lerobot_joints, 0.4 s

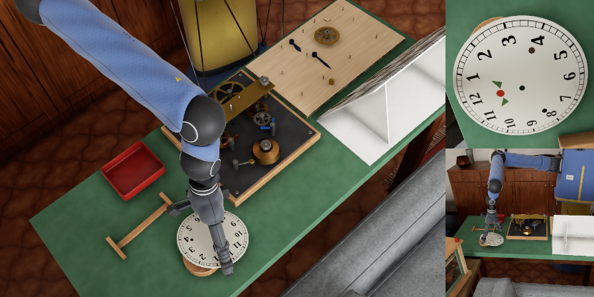R joints 112 39 -122 76 -74 12 -53, 940 -434 875, 12 -8 -99, -99 3 -12, 152, tips 0 -104 169, 15 102 171, -15 103 171. Torso joints 550. Camera 1396 -490 1929, -52 13 -84, 39 91 -10
{"j1.pos": 111.8, "j2.pos": 39.0, "j3.pos": -121.7, "j4.pos": 76.0, "j5.pos": -74.0, "j6.pos": 12.4, "j7.pos": -52.5, "grip.pos": 100, "thumb_x.pos": 0.0, "thumb_y.pos": -103.9, "thumb_z.pos": 169.0, "index_x.pos": 15.2, "index_y.pos": 102.4, "index_z.pos": 170.9, "middle_x.pos": -15.2, "middle_y.pos": 102.5, "middle_z.pos": 170.9, "t1.pos": 550.5}

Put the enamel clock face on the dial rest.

{"j1.pos": 112.7, "j2.pos": 36.4, "j3.pos": -124.6, "j4.pos": 75.3, "j5.pos": -75.0, "j6.pos": 12.9, "j7.pos": -66.5, "grip.pos": 100, "thumb_x.pos": 0.0, "thumb_y.pos": -104.4, "thumb_z.pos": 169.2, "index_x.pos": 15.2, "index_y.pos": 102.1, "index_z.pos": 171.4, "middle_x.pos": -15.2, "middle_y.pos": 101.6, "middle_z.pos": 171.3, "t1.pos": 550.5}
